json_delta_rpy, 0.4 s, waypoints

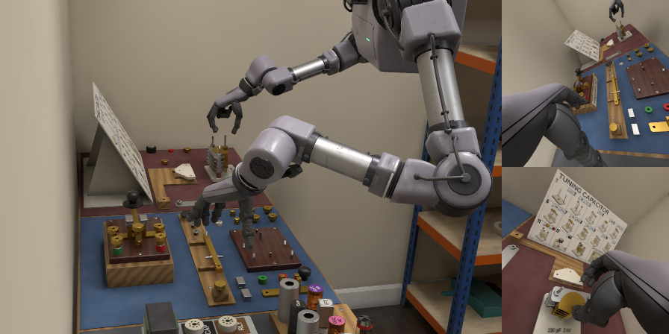R 380 -480 165, 4 0 -100, 99 -13 4, 42, tips 15 18 124, 23 76 125, 5 76 125, -11 40 66, -27 38 59. L 369 286 188, 3 -4 -100, -64 77 -5, 96, tips 15 12 123, 26 -105 124, 5 -106 125, -16 -106 122, -40 -102 103. Base. Camera 390 1381 721, -5 -94 -34, -100 3 5

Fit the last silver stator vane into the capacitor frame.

{"right": {"position": {"x": 19.7, "y": 143.2, "z": -84.0}, "rotation": {"roll": -0.3, "pitch": -0.6, "yaw": -8.8}, "grip": 0.46, "thumb": {"thumb_x": 0.1, "thumb_y": -0.9, "thumb_z": -0.1}, "index": {"index_x": 0.2, "index_y": 0.1, "index_z": 0.0}, "ring": {"ring_x": -0.1, "ring_y": 0.0, "ring_z": 0.2}, "little": {"little_x": -0.3, "little_y": -0.1, "little_z": 0.2}}, "left": {"position": {"x": -0.5, "y": 2.3, "z": 0.7}, "rotation": {"roll": 0.1, "pitch": 0.0, "yaw": 0.0}}, "base": {"forward": 0.0, "left": 0.1, "turn_left": 0.0}}
